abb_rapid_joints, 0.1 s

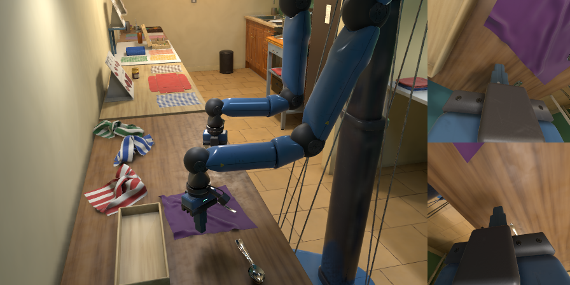R joints -3 -8 104 0 -96 -69, 384 -201 863, 0 -1 -100, 95 -30 0, 0. L joints 0 14 79 0 -92 -59, 521 217 865, 0 0 -100, -85 -52 0, 0. Torso joints 792. Base. Camera 647 1065 1540, -18 -89 -42, -98 21 -2
T_ROB_R: MoveAbsJ [-3.1,-8.3,103.9,-0.3,-95.5,-69.4], vmax, fine, tool0;
T_ROB_R: g_MoveTo 0.0;
T_ROB_L: MoveAbsJ [0.1,13.8,78.5,-0.1,-92.5,-58.8], vmax, fine, tool0;
T_ROB_L: g_MoveTo 0.0;
Set_torso [792.2];
Set_base [0.0,0.0,0.0];

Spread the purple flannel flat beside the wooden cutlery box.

T_ROB_R: MoveAbsJ [-11.4,-7.5,102.9,-0.3,-95.4,-56.6], vmax, fine, tool0;
T_ROB_L: MoveAbsJ [-3.5,19.6,68.8,-0.1,-88.6,-49.6], vmax, fine, tool0;
Set_base [-0.1,0.0,0.0];
